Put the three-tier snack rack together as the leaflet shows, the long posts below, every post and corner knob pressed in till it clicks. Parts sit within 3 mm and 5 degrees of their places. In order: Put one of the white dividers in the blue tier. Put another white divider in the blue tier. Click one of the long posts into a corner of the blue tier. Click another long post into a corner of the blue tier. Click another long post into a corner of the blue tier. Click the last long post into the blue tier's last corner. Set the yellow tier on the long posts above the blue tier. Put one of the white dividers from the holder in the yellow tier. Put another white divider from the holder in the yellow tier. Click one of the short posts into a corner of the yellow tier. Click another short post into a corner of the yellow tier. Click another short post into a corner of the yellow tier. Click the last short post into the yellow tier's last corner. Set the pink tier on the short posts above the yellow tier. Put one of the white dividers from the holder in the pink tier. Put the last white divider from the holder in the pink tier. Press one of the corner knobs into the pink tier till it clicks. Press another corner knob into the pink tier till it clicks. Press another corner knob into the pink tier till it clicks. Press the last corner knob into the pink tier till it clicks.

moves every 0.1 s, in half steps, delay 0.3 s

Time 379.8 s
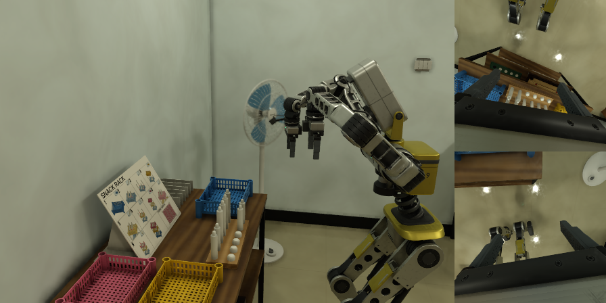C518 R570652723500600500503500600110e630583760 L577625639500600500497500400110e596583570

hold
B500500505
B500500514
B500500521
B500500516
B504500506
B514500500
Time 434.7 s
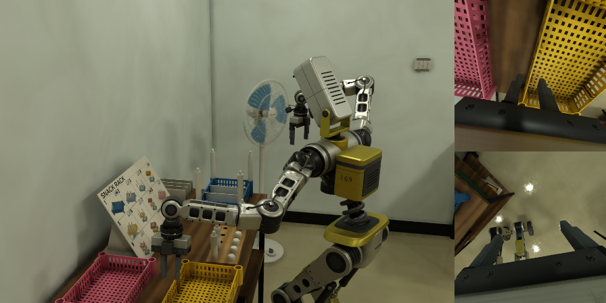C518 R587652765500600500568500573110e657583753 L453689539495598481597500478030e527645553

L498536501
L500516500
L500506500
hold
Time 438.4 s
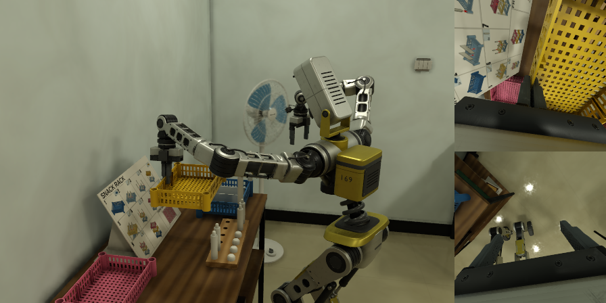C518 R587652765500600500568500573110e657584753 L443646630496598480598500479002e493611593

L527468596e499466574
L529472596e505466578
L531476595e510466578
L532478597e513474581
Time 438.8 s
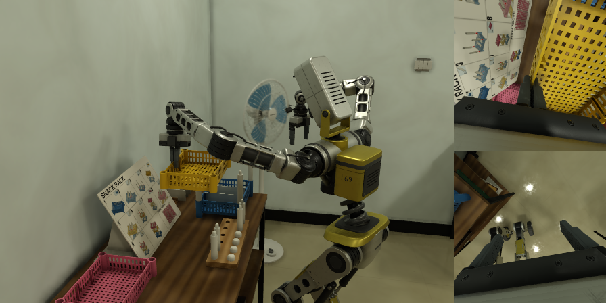C518 R587652765500600500568500573110e657583753 L449638651495598480598500479002e493601608

L533486598
L536496599
L539506596
L540512593500500500500
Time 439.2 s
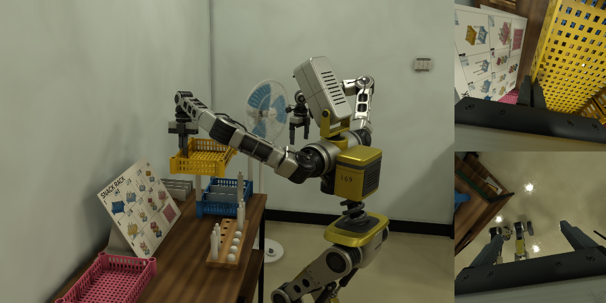C518 R587652765500600500568500573110e657583753 L456633673496598480598500479002e496596626

L541522592
L543530588
L544538585
L540540578
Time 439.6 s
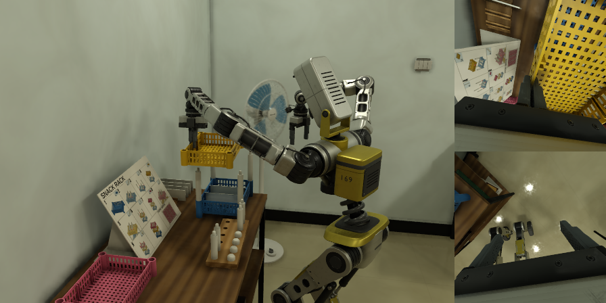C518 R587652765500600500568500573110e657583753 L464635694495598480598500479002e500598645

L524526547
L508508514
hold
hold
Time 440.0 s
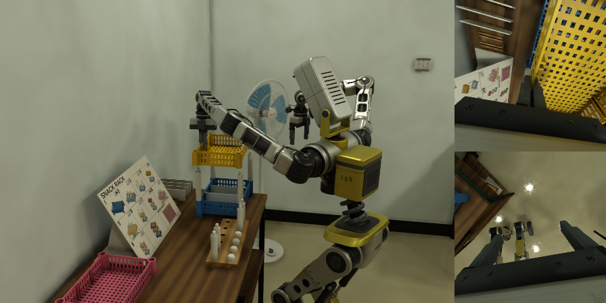C518 R587652765500600500568500573110e657583753 L474644712495598480598500479002e505602658

hold
hold
hold
L499498498
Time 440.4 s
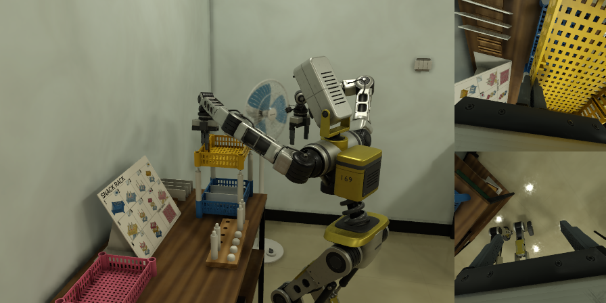C518 R587652765500600500568500573110e657583753 L474644712495598480598500479002e505602658

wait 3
L504504499500500497500
L506510501499502496500
L503516500
L503520500
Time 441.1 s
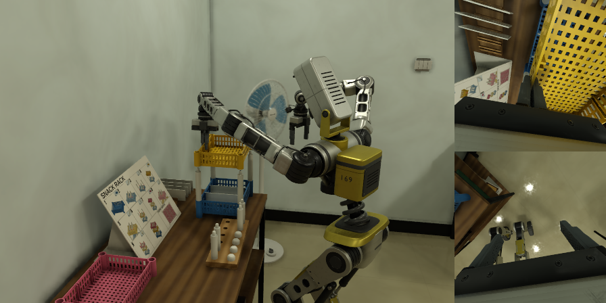C518 R587652765500600500568500573110e657583753 L474644712495598480598500479002e505603658

L502522499
L500520500
L500514500
L502510499
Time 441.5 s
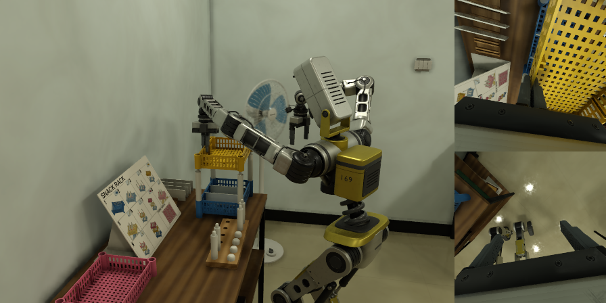C518 R587652765500600500568500573110e657583753 L474648712496598480598499478002e504604657

hold
hold
L500502500
L500500500499500498527
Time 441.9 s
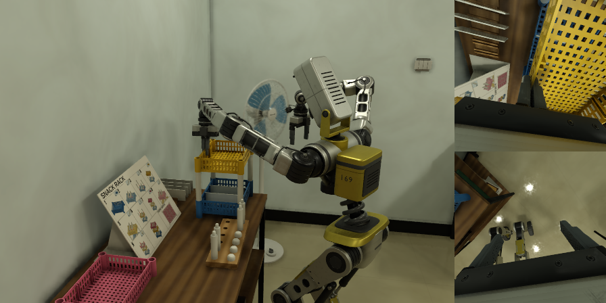C518 R587652765500600500568500573110e657583753 L474650712496598481598500478002e503605656

L502498499
hold
hold
L500494500
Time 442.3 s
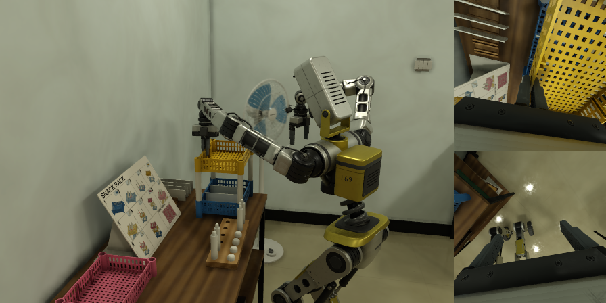C518 R587652765500600500568500573110e657583753 L474650712496598480598499478030e503605656

L500462500
L502428496
L523420477
L544432453e492442431
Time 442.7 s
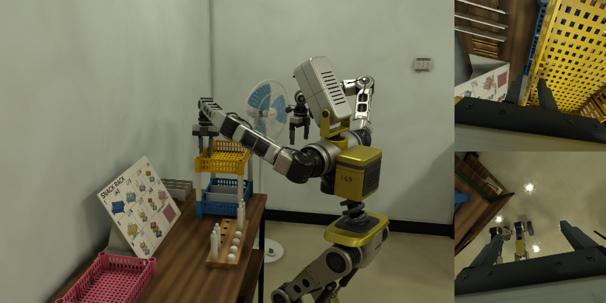C518 R587652765500600500568500573110e657583753 L474649712497598480598499478029e504604657

L557450433e487434406
L561470429e489448405
L541488455
L513498485
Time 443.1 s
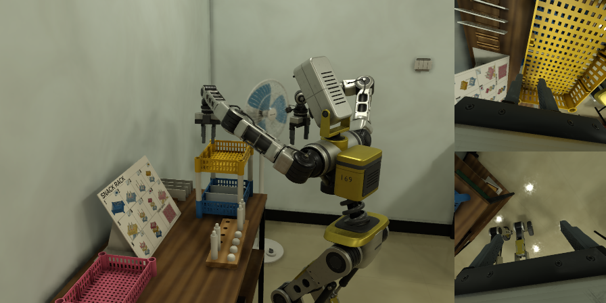C518 R587652765500600500568500573110e657583753 L481633705496598480598500478029e504592646

L502502499
hold
hold
R500492500e500494500 L500494500e500494500
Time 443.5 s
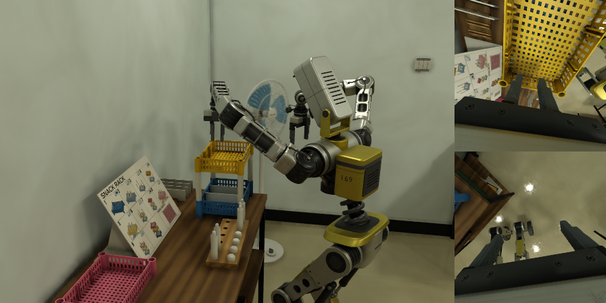C518 R587652765500600500568500573110e657583753 L488630697496598480598499478029e503589638

R500480500e500482500 L500482500e500480500
R500468500e500468500 L500468500e500466500
R500458500e500458500 L500458500e500460500
R500448500e500454497 L500448500e501456502
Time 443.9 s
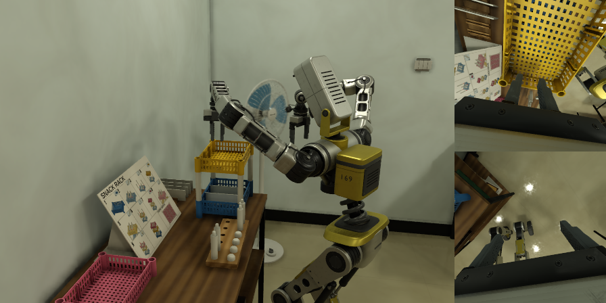C518 R587650765500600500568500573110e657582753 L488628697497598480598499478029e503587638

R500450500e500456497 L500450500e503456500
R500458500e500460500 L500456500e503458500
R500462500e500460500 L500462500e500460500
R500460500e500460500 L500462500e499460498
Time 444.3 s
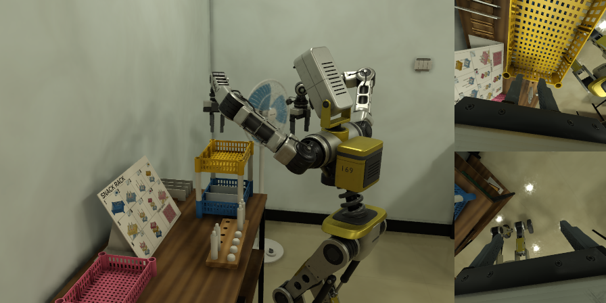C518 R587640765500600500568500573110e657572752 L488617697497598480598499478029e503577638

R500456500e500458500 L500458500e500460500
R500458500e500460500 L500458500e500458500
R500460500e500460500 L500458500e500458500
R500462500e500460500 L500460500e500460500
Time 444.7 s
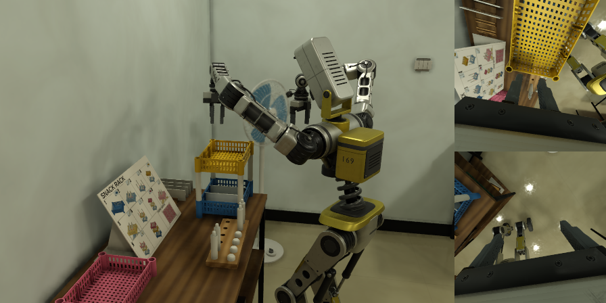C518 R587630765500600500568500573110e657563752 L488608697497598480598499478029e503568638

R500462500e500460500 L500462500e500460500
R500460500e500460500 L500462500e500460500
R500466500e498460501 L500466500e499462498
R500478500e498466504 L500478500e495468496
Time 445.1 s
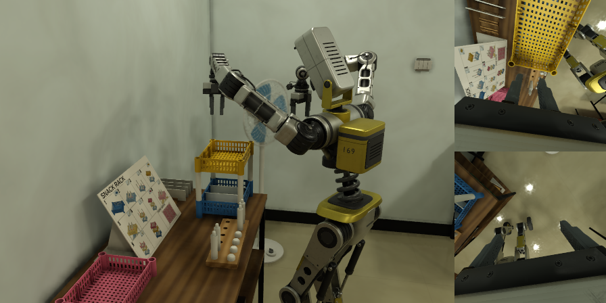C518 R587621765500600500568500573110e657554752 L488599697497598480598499478029e503559638

L500492500
hold
R500500500
hold
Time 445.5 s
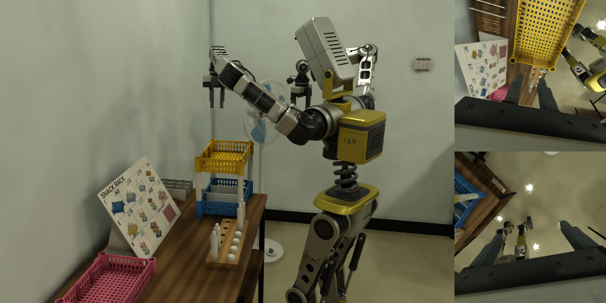C518 R587616765500600500568500573110e657547753 L488594697497598480598499478029e503552638

hold
hold
B500500492
B500500479
L501498502 B500500465
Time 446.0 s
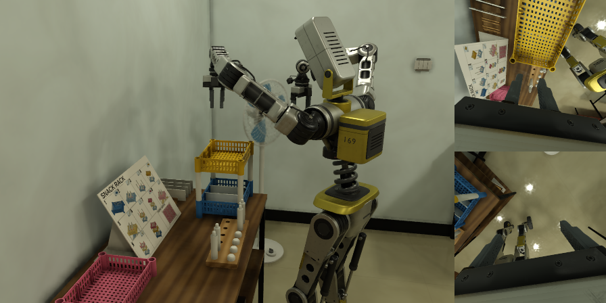C518 R587616765500600500568500573110e657547753 L488594697497598480598499478029e503553638

R503500500 L502498503 B500500452
R503500500 B500500441
L501500502 B500500434
B500500431
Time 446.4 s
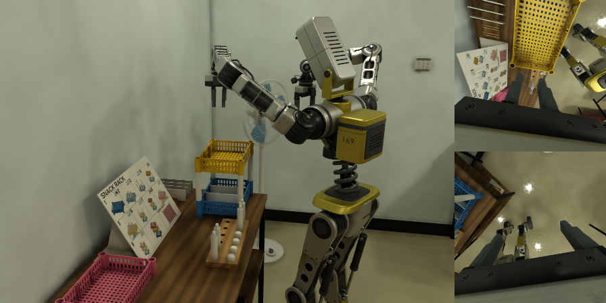C518 R596616766500600500574500567110e667547748 L492594706495598480596499471029e502553649

B500500430
L500500500 B500500432
B500500438
B500500447
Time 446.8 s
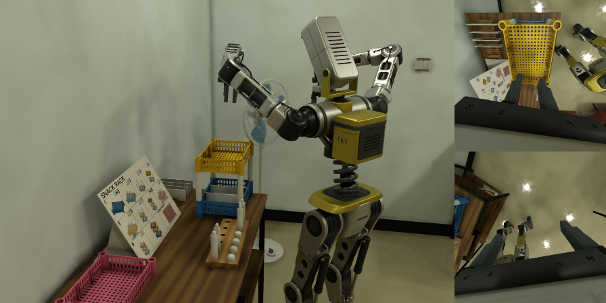C518 R620616766500600500586500551110e686548733 L506594729491598482588499452029e505553671

B500500459
B500500472
L497500500 B500500487
R498498501 L496500498
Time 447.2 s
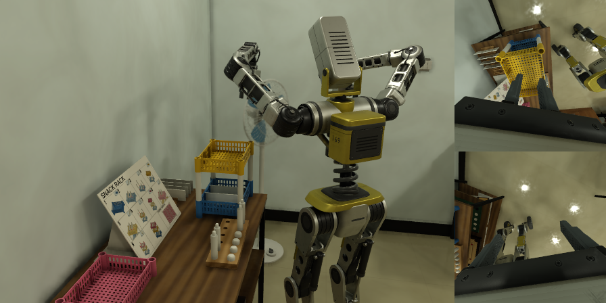C518 R641616762500600500594500535110e699548719 L522594746488598484578499437029e510553688

hold
R497500500
hold
hold
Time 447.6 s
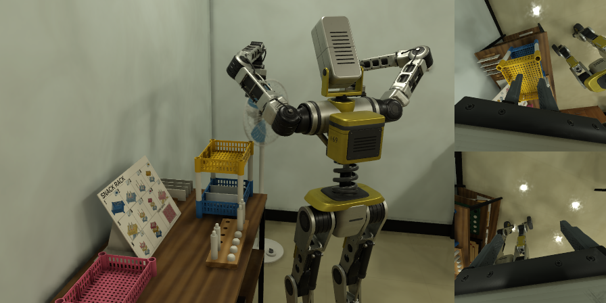C518 R645616761500600500595500531110e701547717 L525594749487598484575499434029e510553690

hold
L465530494500510500497
L432558487500520500500
L416570484500522500500
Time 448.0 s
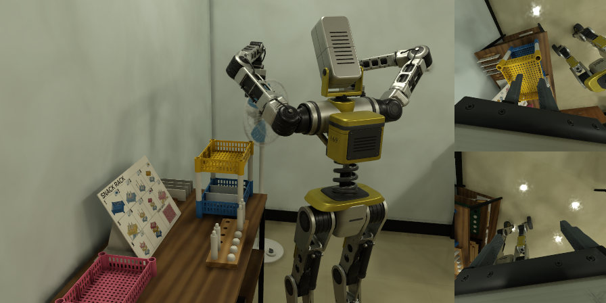C518 R645616761500600500595500531110e700547717 L525594749487598484575499434029e510553690

L419568484500522500500
L422566487500524500500
L419564487500524500500
L416562487500522500500e465530469
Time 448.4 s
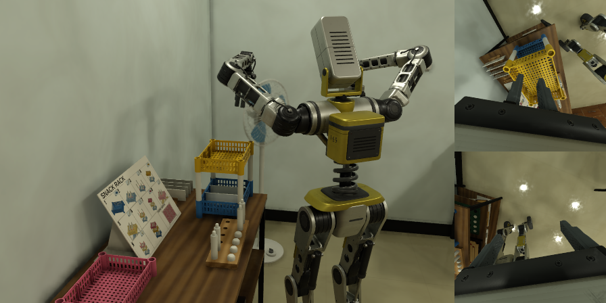C518 R644616761500600500595500531110e700547717 L509608746485598486564499423026e499560684

L413560486502522499500e468528469
L413554486503524500500
L409550484501524502500
L406548484500522500500
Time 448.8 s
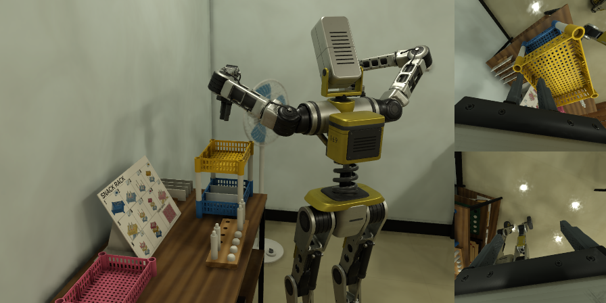C518 R645616761500600500595500531110e700547717 L490622743484598489549499413026e491567677

L408548483500522500500
L410548482501524502500
L411550480501524502500
L416556477501522502500
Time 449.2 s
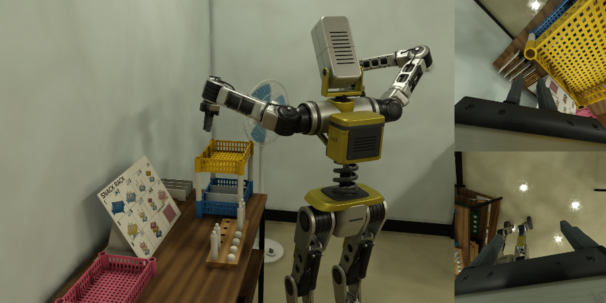C518 R645616761500600500595500531110e700547717 L470633740482598493533499405026e485575672

L420562476501522502500
L428568473500524500500
L435576472500524500500e494528489
L445582472501522502500
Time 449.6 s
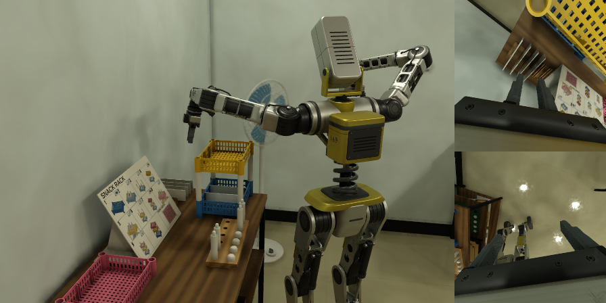C518 R645616761500600500595500531110e700547717 L451646735481598497516500401026e482582668

L455586472501522502500
L465592469500524500500
L474594467502524499500
L483596468503522500500
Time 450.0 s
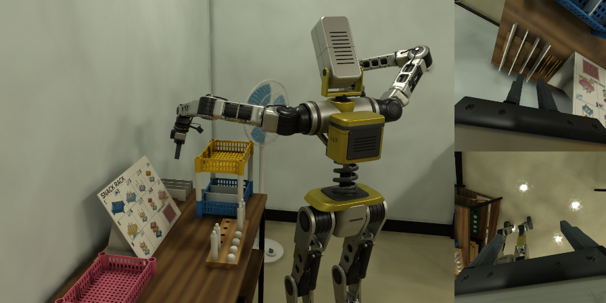C518 R645616761500600500595500531110e700547717 L439664729480598500498500400026e481590667

L491592472501520502500
L496556482500514500500
L499516496
hold
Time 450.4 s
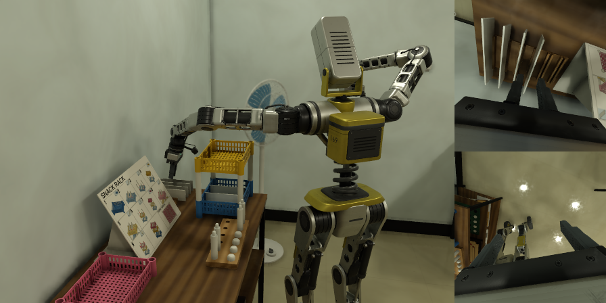C518 R645616761500600500595500531110e700547717 L434685721481598504481500402026e480599665

hold
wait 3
L501500502
hold
hold
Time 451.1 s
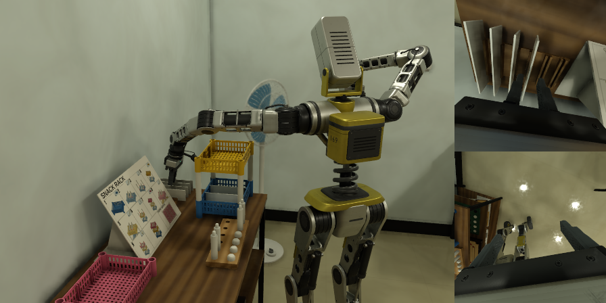C518 R645616761500600500595500531110e700547717 L434687721481598504478500402026e480600665

hold
L502524499
L503546500500500503500
L501554502
L498548501
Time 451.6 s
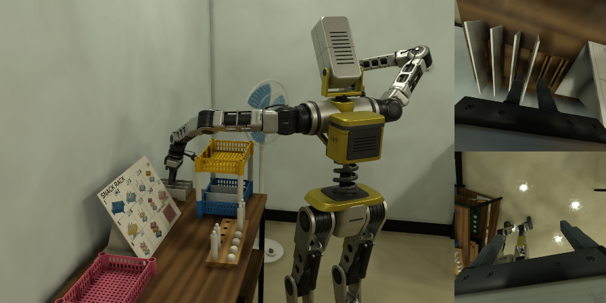C518 R645616761500600500595500531110e700547717 L434688721481598505478500402026e481602666

L500534500
L500518500
hold
hold
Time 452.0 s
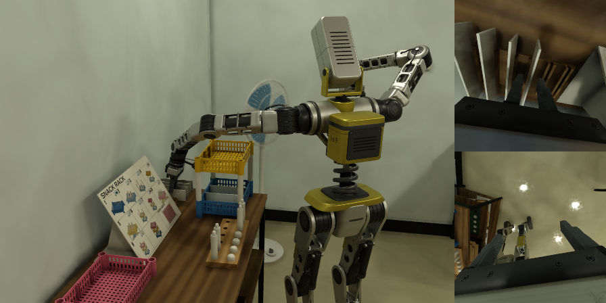C518 R645616761500600500595500531110e700547717 L435699721480598504478500402026e483608670

L500500500500500500473
hold
hold
hold
